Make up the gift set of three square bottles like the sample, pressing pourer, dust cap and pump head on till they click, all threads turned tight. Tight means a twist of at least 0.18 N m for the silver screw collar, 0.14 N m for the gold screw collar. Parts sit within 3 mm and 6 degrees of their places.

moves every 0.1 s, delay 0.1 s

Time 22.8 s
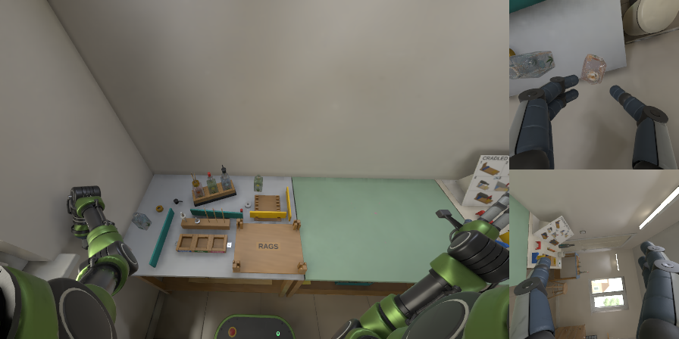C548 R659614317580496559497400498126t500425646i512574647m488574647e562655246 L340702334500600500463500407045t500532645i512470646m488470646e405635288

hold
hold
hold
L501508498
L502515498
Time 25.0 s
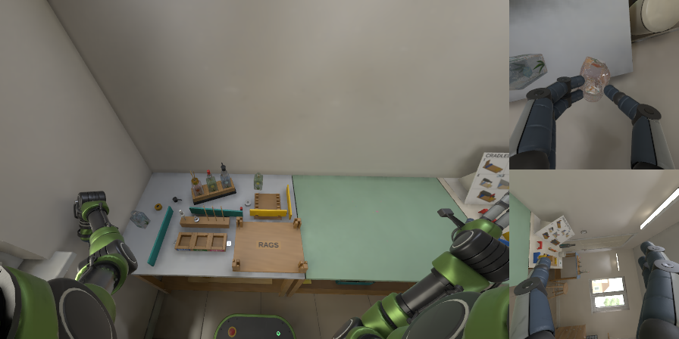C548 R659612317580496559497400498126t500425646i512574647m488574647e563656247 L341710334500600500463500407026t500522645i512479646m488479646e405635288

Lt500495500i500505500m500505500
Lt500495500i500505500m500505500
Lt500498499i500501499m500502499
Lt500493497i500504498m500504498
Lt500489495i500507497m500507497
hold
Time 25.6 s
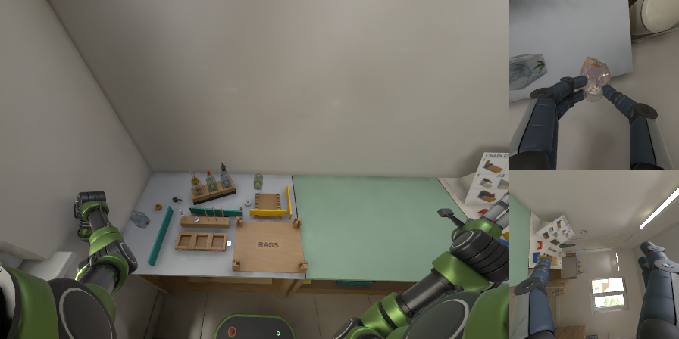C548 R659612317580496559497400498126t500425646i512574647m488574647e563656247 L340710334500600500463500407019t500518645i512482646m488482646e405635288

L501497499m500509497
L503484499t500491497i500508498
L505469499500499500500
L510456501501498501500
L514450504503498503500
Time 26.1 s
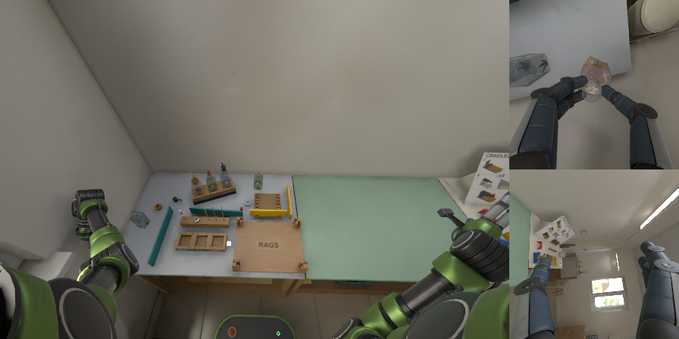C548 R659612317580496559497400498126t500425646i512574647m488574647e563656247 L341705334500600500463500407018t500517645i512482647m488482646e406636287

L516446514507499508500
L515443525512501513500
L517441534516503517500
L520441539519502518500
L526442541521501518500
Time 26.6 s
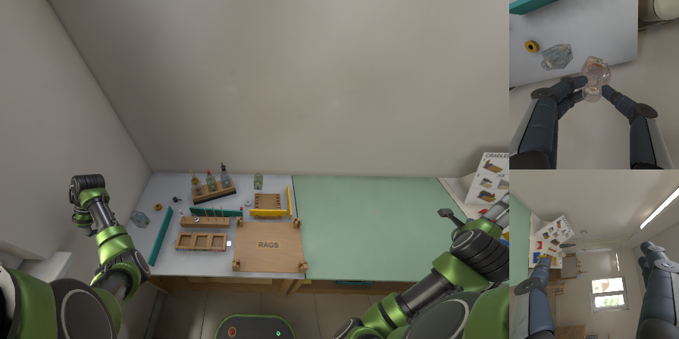C548 R659612317580496559497400498126t500425646i512574647m488574647e563656247 L346684342486598513462507408018t500517645i512482647m488482646e413641285

L531445541523499516500
L535448541524497514500
L538451542526495511500
L542455543528494506500
L545459544530492502500
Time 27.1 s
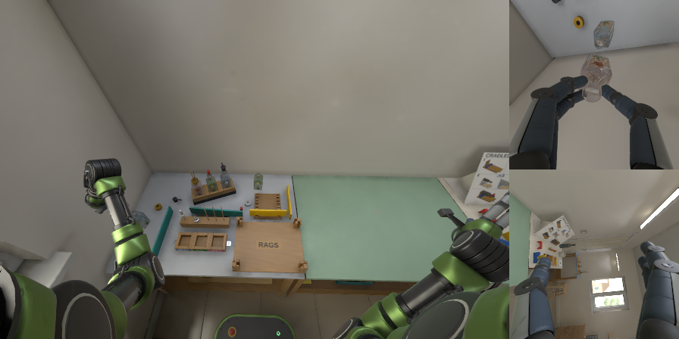C548 R659612317580496559497400498126t500425646i512574647m488574647e563656247 L358663359466585541462527412018t500517645i512482647m488482646e422645283

L548463544532490496500
L551467543534488490500
L554471541534486483500
L557475538533485476500
L559478534531484470500
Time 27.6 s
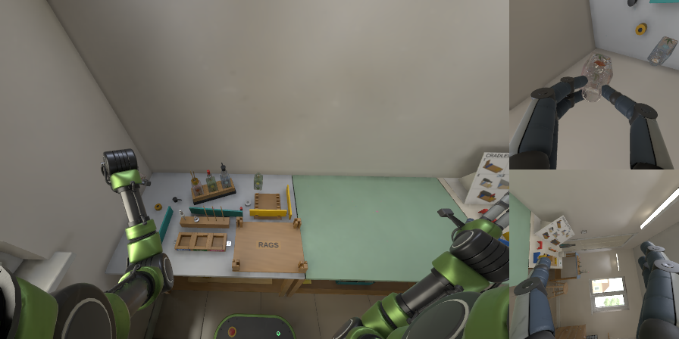C548 R659612317580496559497400498126t500425646i512574647m488574647e563656247 L377650378464564568479565427018t500517645i512482647m488482646e429646284

L561481530528484465500
L562484523523483460500
L564486517517483457500i500509496
L565488510511484455500
L566489505506485454500
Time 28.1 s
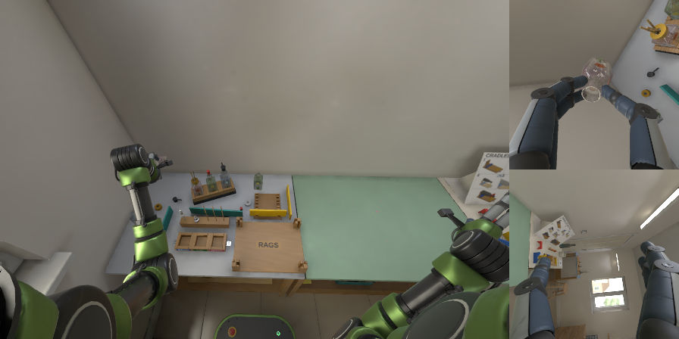C548 R659612317580496559497400498126t500425646i512574647m488574647e563656247 L401643389475554580531583453018t500517645i512483647m488482646e432647284

L567489499501487454500
L568490494497488454500
L570489488493490455500
L570489483489492457500
L569488476484494460500
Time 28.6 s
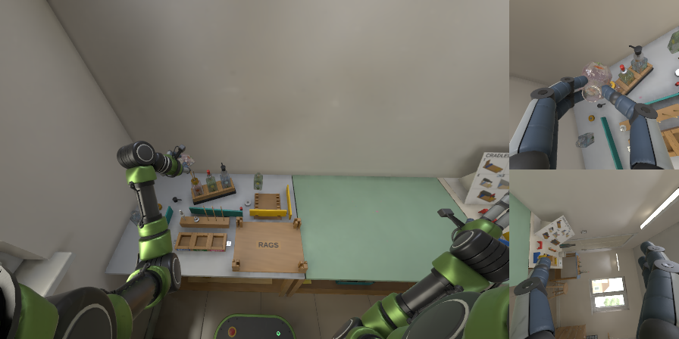C548 R659612317580496559497400498126t500425646i512574647m488574647e563656247 L428640388496564577580548464018t500517645i512483646m488483646e434647285

L568487471481496463500
L566486466478497467500
L563487463476498471500
L559489460474497477500
L554492458473495483500
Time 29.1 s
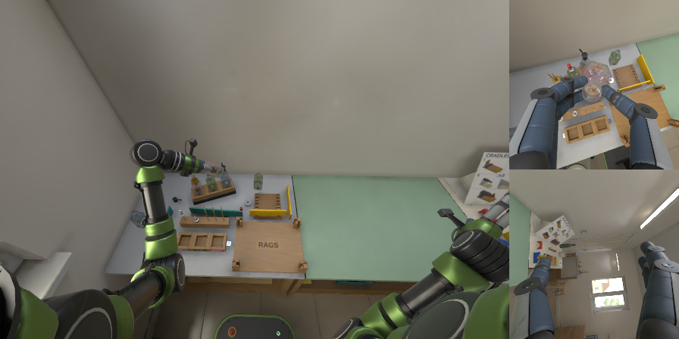C548 R658612317580496559497400498126t500425646i512574647m488574647e563656247 L454635376524578558593498463018t500517645i512483646m488483646e437647285

L543500459473491490500
L530510462474487497500
L511526466475482504500
L495540469477479509500
L483553470479479512500
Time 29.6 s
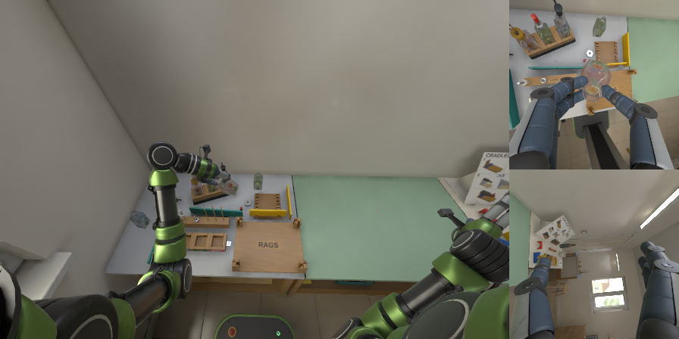C548 R658612317580496559497400498126t500425646i512574647m488574647e563656247 L468638363527590534596480480018t500518645i512483646m488483646e442648283

L478559470482482513500
L477562469483486512500
L478563469484490511500
L481562469485494510500
L484561471487497508500
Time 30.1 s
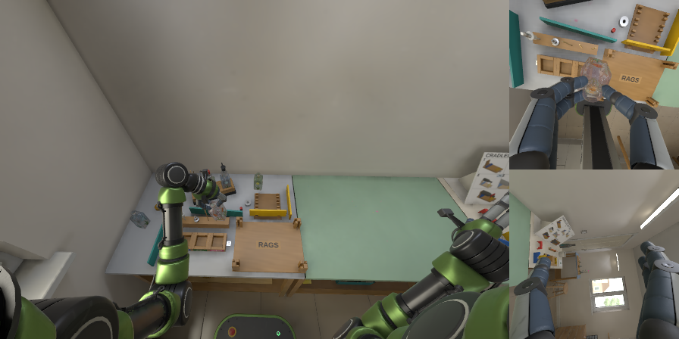C548 R658612317580496559497400498126t500425646i512574647m488574647e563656247 L460663350504599511600495507018t500518645i512483646m488483646e444653270

L489559478490498506500
L493559486494497504500
L497560492497496502500
L498558496
L499550498
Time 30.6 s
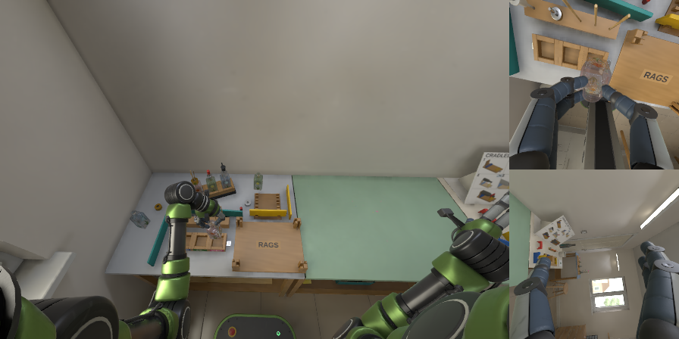C548 R658612317580496559497400498126t500425646i512574647m488574647e563656247 L456687343498600500599502512018t500518645i512483646m488483646e444656259

L499539499500499500500
L499524499
hold
hold
L500500499
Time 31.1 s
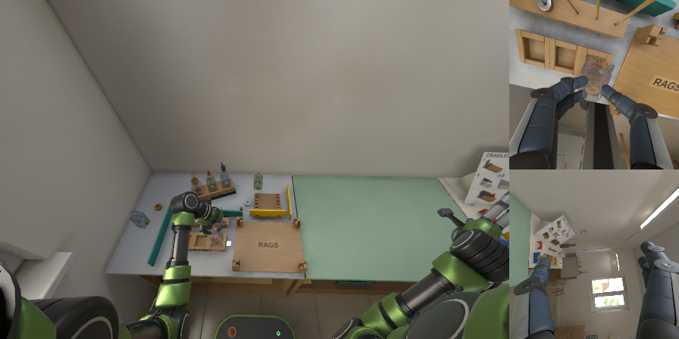C548 R658612317580496559497400498126t500425646i512574647m488574647e563656247 L456699343497600499599503513018t500518645i512483646m488483646e445656255

hold
hold
L499501500498499501500
L498504502495498501500
L497508502
L498511502496499500500
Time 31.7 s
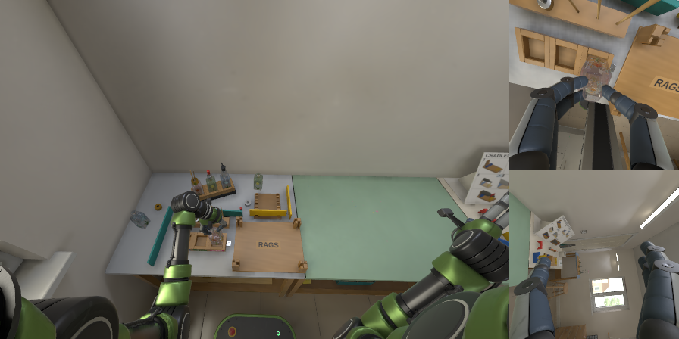C548 R658612317580496559497400498126t500425646i512574647m488574647e563656247 L456700343497600497599504514018t500518645i512483646m488483646e445656256

L498513500
L499514499
L499514499
L500513499
L500509499
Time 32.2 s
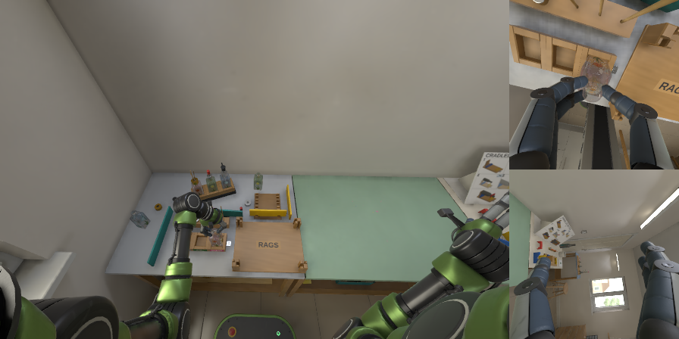C548 R658612317580496559497400498126t500425646i512574647m488574647e563656247 L455706343497600494599504515018t500518645i512483646m488483646e444656258

L500505499
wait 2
L499501499t500494498i500506498m500506498
Lt500498499i500502499m500502499
Lt500501500i500499500m500499500
Lt500502500i500498500m500497500
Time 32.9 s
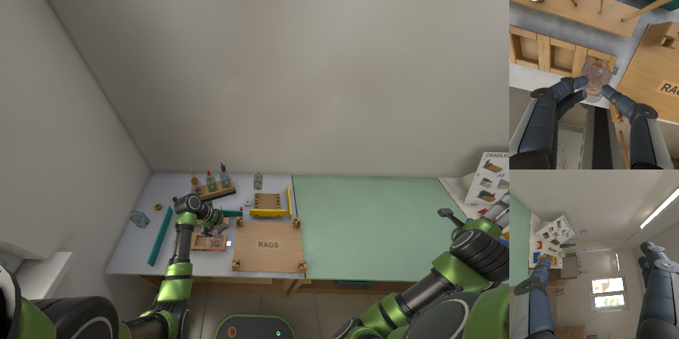C548 R658612317580496559497400498126t500425646i512574647m488574647e563656247 L455707344497600494599504515019t500519645i512483646m488483646e444656258

Lt500503500i500496500m500496500
Lt500504500i500495500m500495500
Lt500511500i500489500m500489500
Li500490501m500491501
Lm500493501
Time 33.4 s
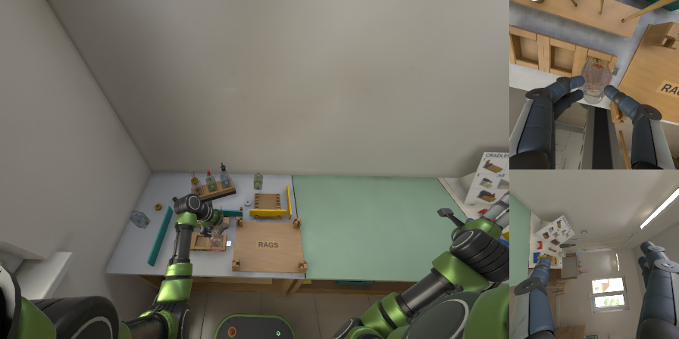C548 R658612317580496559497400498126t500425646i512574647m488574647e563656247 L455708343497600494599504515032t500525645i512476646m488476646e444656258

hold
hold
hold
L500497499
L499487499
L496475500500498500500
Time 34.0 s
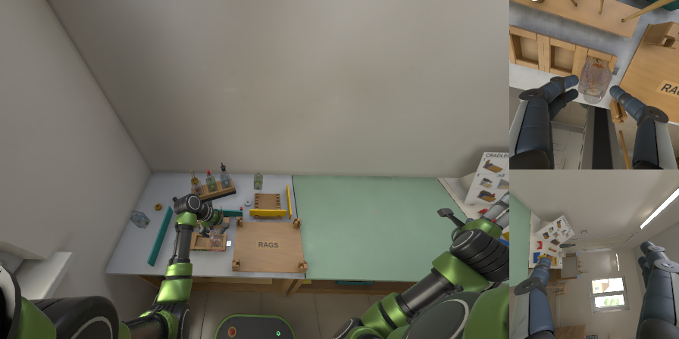C548 R658612317580496559497400498126t500425646i512574647m488574647e563656247 L455707343497600494599504515045t500532645i512470647m488469647e444656258

L484468503500492500500
L469467507500485500500
L451473511500477500500
L438478515501470500500
L429485516501466500500
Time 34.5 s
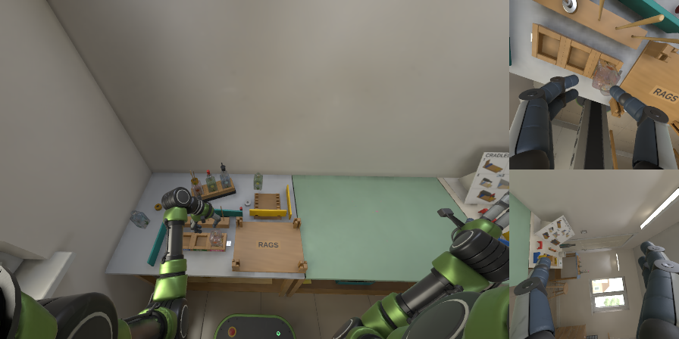C548 R658612317580496559497400498126t500425646i512574647m488574647e562656247 L445697346498600494595504530045t500532645i512470647m488469647e443656259

L426489517502464500500
L424493517502464500500
L424495518502463500500
L423497517502463501500
L423498518502463501500
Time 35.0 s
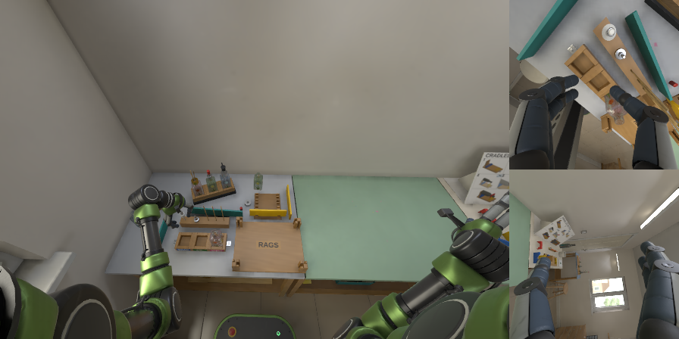C548 R659612317580496559497400498126t500425646i512574647m488574647e563656247 L417693353502600495570502571045t500532645i512470647m488469647e438654264

L423500518502463502500
L424501518502463502500
L424503518502463502500
L424504517502463502500
L424506517501463502500
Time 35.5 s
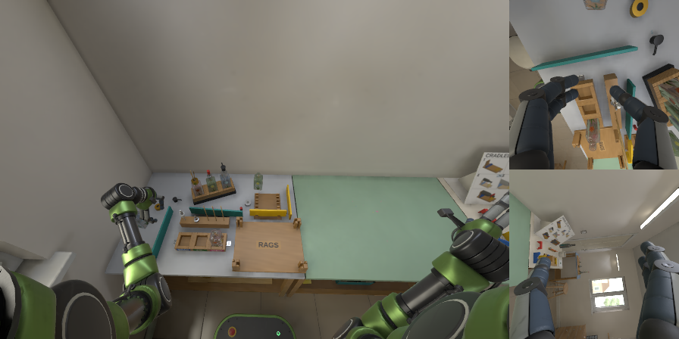C548 R659612317580496559497400498126t500425646i512574647m488574647e563656247 L388694360502600498527501596045t500532645i512470647m488469647e429651271

L426507517501464502500
L430509517501466502500
L436510516501469502500
L449512513501475502500
L463512509501481502500
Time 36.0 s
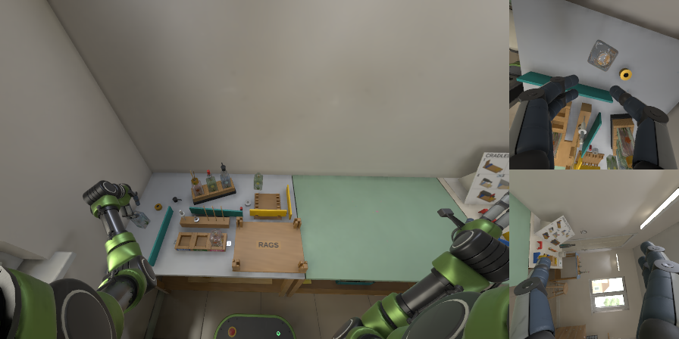C548 R659612317580496559497400498126t500425646i512574647m488574647e563656247 L360697367501600500481501598045t500532645i512470647m488469647e417645281

L479510505
hold
hold
hold
hold
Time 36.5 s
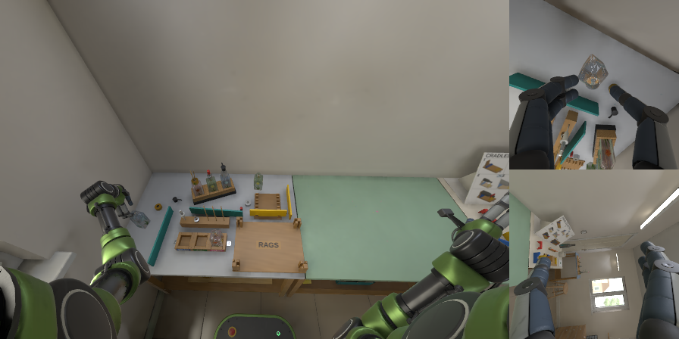C548 R659612317580496559497400498126t500425646i512574647m488574647e563656247 L353700369500600500469500595045t500532645i512470647m488469647e413641285

L502507499
L503514500
L503519499
L502519499
L501518499
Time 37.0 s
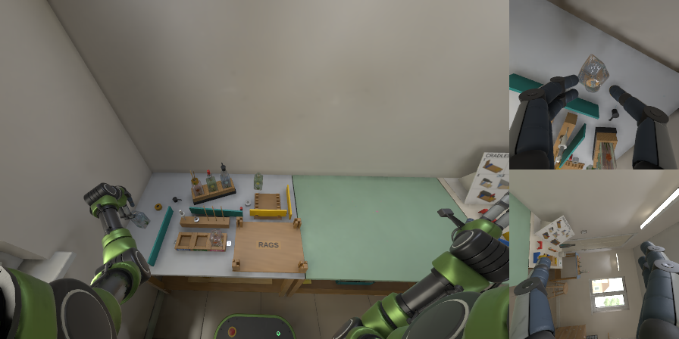C548 R659612317580496559497400498126t500425646i512574647m488574647e563656247 L353704369500600500469500595045t500532645i512470647m488469647e413641285

L501516499
L501511499
hold
hold
hold
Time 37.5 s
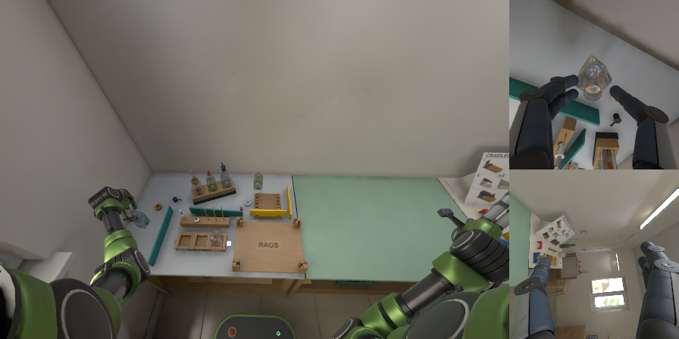C548 R659612317580496559497400498126t500425646i512574647m488574647e563656247 L353709369500600500469500595045t500532645i512470647m488469647e413641285

hold
Lt500496501i500505500m500505500
hold
Lt500495500i500505500m500506500
Lt500494500i500505500m500506500
Lt500494500i500505500m500506500
Lt500495500i500505500m500506500
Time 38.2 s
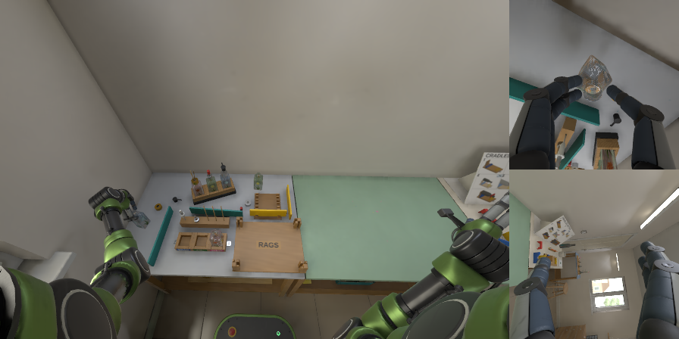C548 R659612317580496559497400498126t500425646i512574647m488574647e563656247 L353710369500600500469500595034t500526646i512475647m488476647e413641285

Lt500494500i500505500m500506500
Lt500494500i500505500m500506500
Lt500495500i500505500m500506500
Lt500498499i500501499m500502499
Lt500495498i500504499m500505498
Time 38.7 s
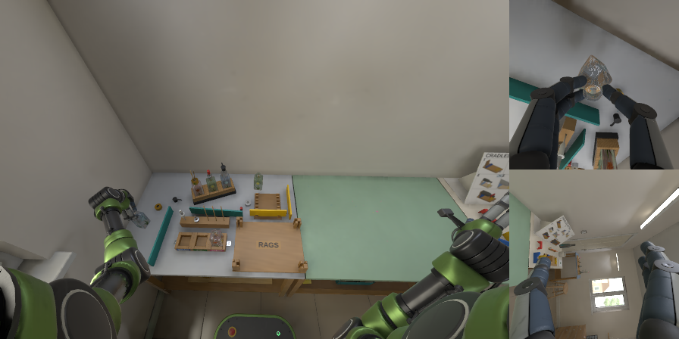C548 R659612317580496559497400498126t500425646i512574647m488574647e563656247 L353709369500600500469500595020t500519646i512481647m488482648e413641285

Lt500490496i500507498m500508497
Lt500488495i500508497m500509496
Lt500489496m500509497
L502491499t500489496i500508497m500509497
L504476498500502500500
L513462494500507500500
L526453489499516500500
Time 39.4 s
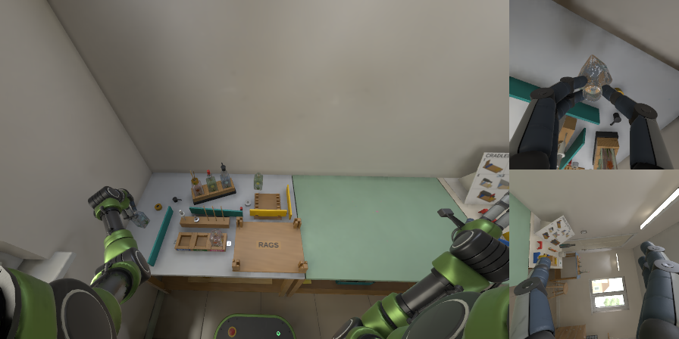C548 R659612317580496559497400498126t500425646i512574647m488574647e563656247 L354708369500600500469500595018t500518645i512482646m488483647e413641285

L542453482499525500500
L554458478499534500500
L563467474499539500500
L568477472499543500500
L571485471499545499500
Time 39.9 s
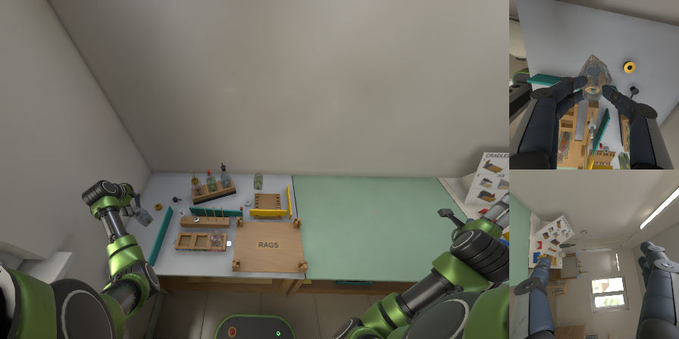C548 R659612317581496559497400498126t500425646i512574647m488574647e563656247 L369692363499600499501501600018t500518645i512482646m488483647e421647277

L572492470499546499500
L573498470499546499500
L573504470499545499500
L569512472499543500500
L563519474499540500500
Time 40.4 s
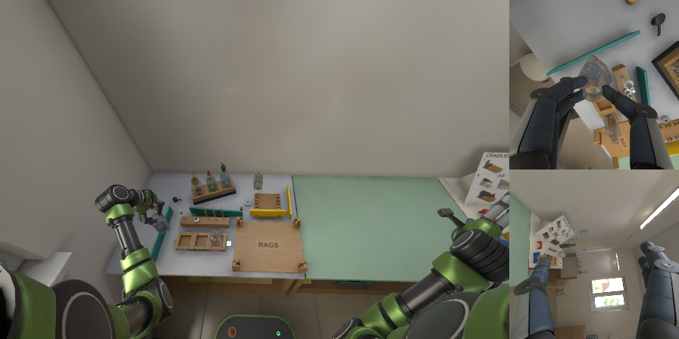C548 R659612317580496559497400498126t500425646i512574647m488574647e563656247 L396689352498600499557502582018t500518645i512482646m488483647e431653267

L551524479499532499500
L536526485499523499500
L521521491500513499500
L510513495
L504506497
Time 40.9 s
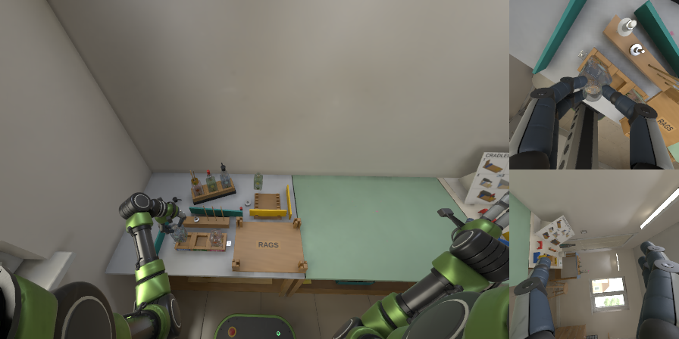C548 R658612317580496559497400498126t500425646i512574647m488574647e563656247 L414697345498600499585503553018t500518645i512482646m488483647e438655260

hold
hold
hold
L500505499499501499500
L500511499498501498500
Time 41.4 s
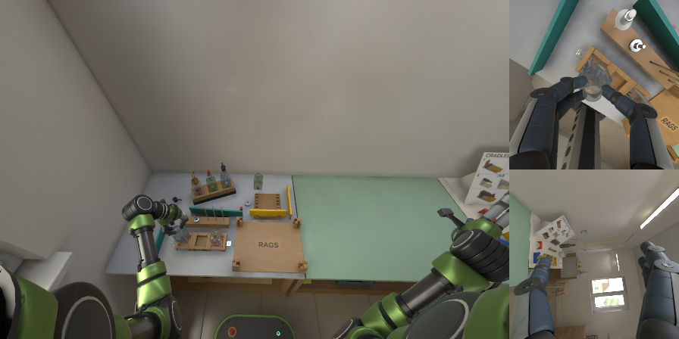C548 R659612317580496559497400498126t500425646i512574647m488574647e563656247 L415699344498600499586502551018t500518645i512482646m488483647e439655259

L500515499498501498500
L500517499
L499516499499500499500
L499515499
L500510499
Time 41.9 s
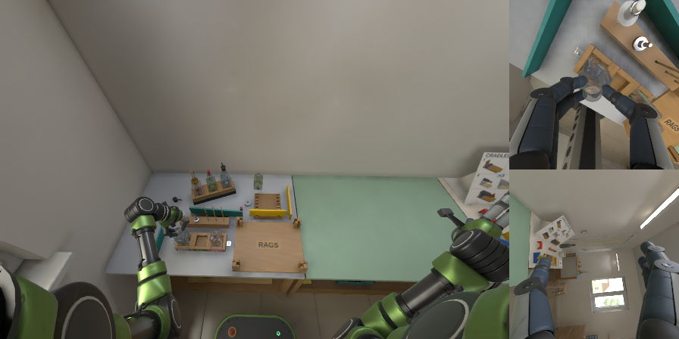C548 R659612317580496559497400498126t500425646i512574647m488574647e563656247 L416704344500600497586502550018t500518645i512482646m488483647e438655259

L500505499
hold
L500500499
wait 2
Lt500495499i500504499m500505499
Lt500501500i500501500m500501500
Lt500501500i500498500m500499500
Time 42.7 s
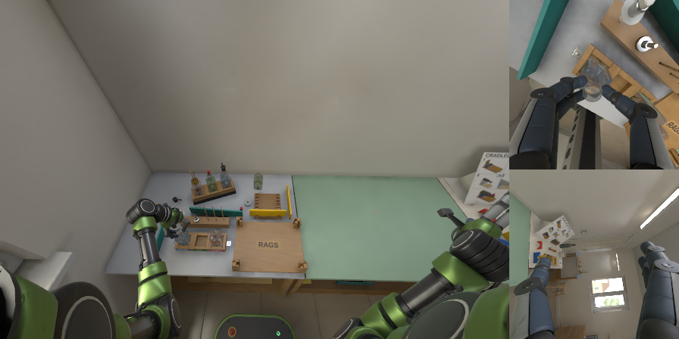C548 R659612317580496559497400498126t500425646i512574647m488574647e563656247 L415707344500600497586502550018t500518645i512482646m488483647e438655260

Lt500502500i500497500m500497500
Lt500503500i500496500m500496500
Lt500508500i500492500m500491500
Lt500515500i500486500m500484499
Lm500487499
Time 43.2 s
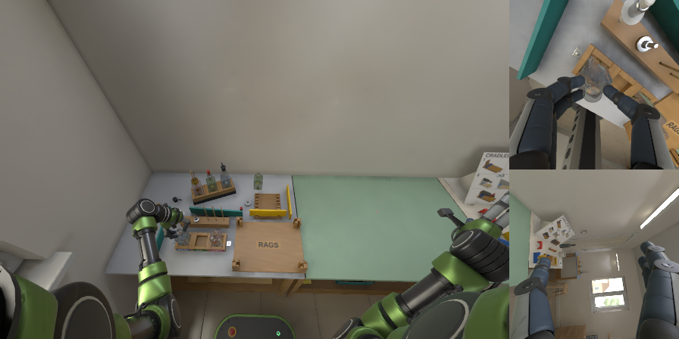C548 R659612317580496559497400498126t500425646i512574647m488574647e563656247 L415707344500600497586502550029t500523645i512477647m488478647e438655260

hold
Lm500497500
hold
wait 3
L499493500
L499482500
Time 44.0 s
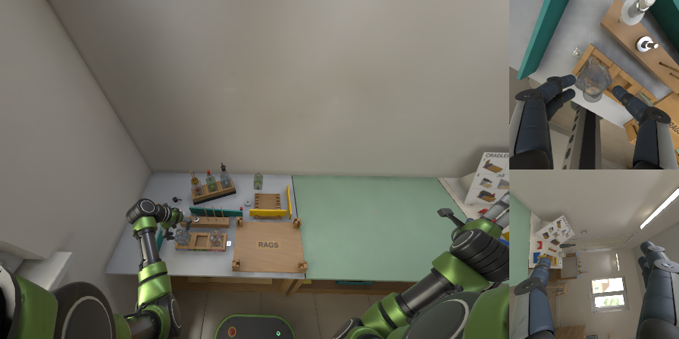C548 R659612317580496559497400498126t500425646i512574647m488574647e563656247 L415707344500600497586502550053t500536645i512465647m488465646e438655260

L492473507501495500500
L482470517501488500500
L469472530501479500500
L458476540500472500500
L450479547500467500500
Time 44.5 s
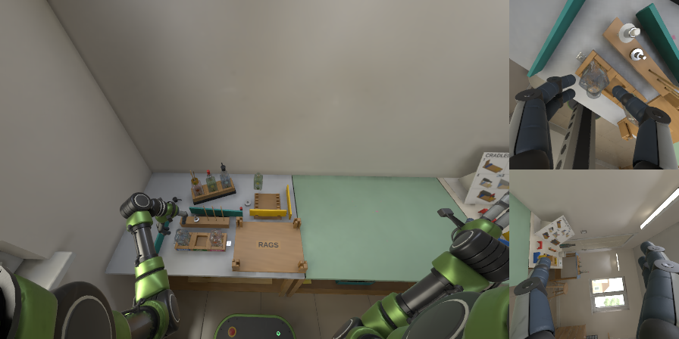C548 R658612317580496559497400498126t500425646i512574647m488574647e563656247 L411699349500600497581501559053t500536645i512465647m488465646e436654264

L446481551501464501500
L445483552501463501500
L445484552502463501500
L445485553502463501500
L445486553502462502500
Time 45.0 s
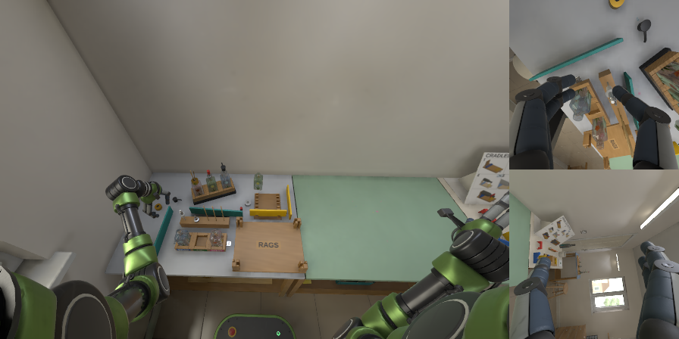C548 R659612317580496559497400498126t500425646i512574647m488574647e563656247 L391692368502600497546502589053t500536645i512465647m488465646e425648279

L446487552501463502500
L449488549501465502500
L456490542501470502500
L465492533501476502500
L477494522501484502500
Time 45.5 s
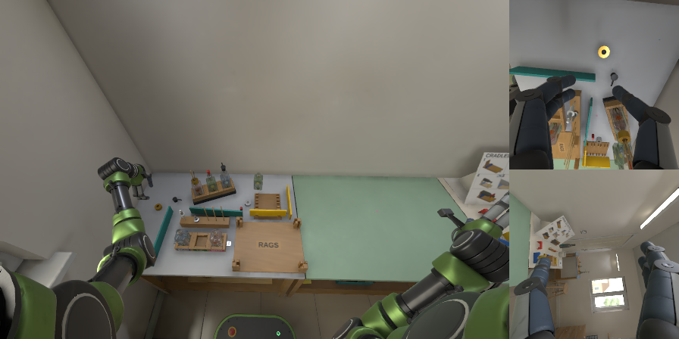C548 R659612317580496559497400498126t500425646i512574647m488574647e563656247 L371687388501600499500501600053t500536645i512465647m488465646e415635296

L488496512501491501500
hold
hold
hold
L500499499
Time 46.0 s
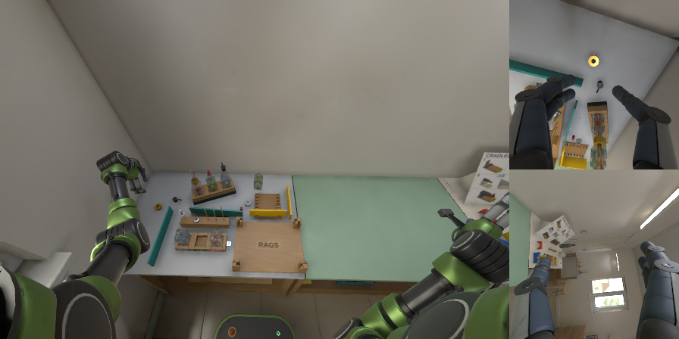C548 R659612317580496559497400498126t500425646i512574647m488574647e563656247 L365686393500600499485501599053t500536645i512465647m488465646e412629302

hold
R501501499 L500501499
R501506499e501506501 L500505499e500505501
R501513499e501513501 L500511499e500512501
R500521499e501521501 L501519499e500521501
R500527499e499526500 L501526499e500526501
R500534499e496529497 L501534499e500528501
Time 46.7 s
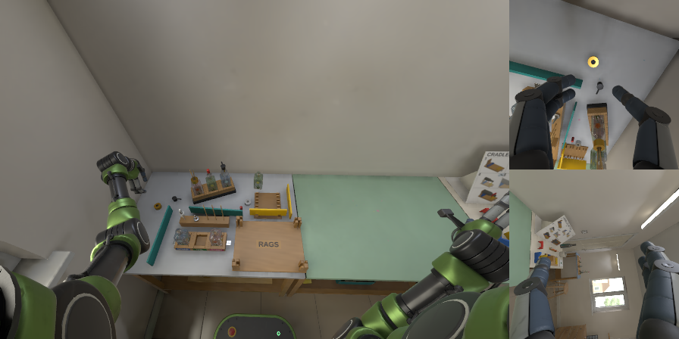C548 R659612317580496559497400498126t500425646i512574647m488574647e563656247 L365686394500600500485500599053t500536645i512465647m488465646e411629302

R500534499e497529498 L500534499e500528501
R500532498e498529499 L500531499e500528501
R501529498e500529500 L500528499e500528501
R501529498e500529500 L500528499e500528501
R501529499e501529501 L501528499e500528501
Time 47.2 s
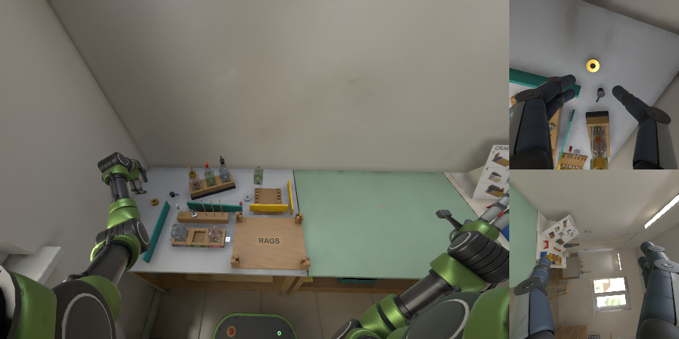C548 R659614317580496559497400498126t500425646i512574647m488574647e562656246 L365688394500600500485500599053t500536645i512465647m488465646e412629302

R501529499e501529501 L501528499e500528501
R500529499e501529501 L500528499e500528501
R500529499e500529500 L500529499e500529501
R500528499e501529501 L500527499e500529501
R500528499e501529501 L500528499e500529501
